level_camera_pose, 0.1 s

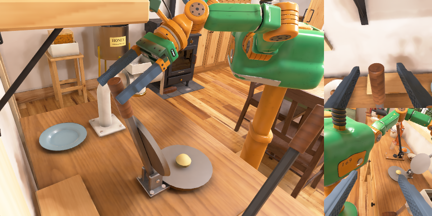R 167 123 1009, 33 42 -84, -89 -15 -42, 80. L -81 198 388, -68 53 -50, -60 -2 80, 72. Camera 545, 4 52 85, 100 -7 0
R542531502533542416411485458080 L480549347432553450440498580072

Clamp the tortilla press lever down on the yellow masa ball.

L480550347432553450440499580072
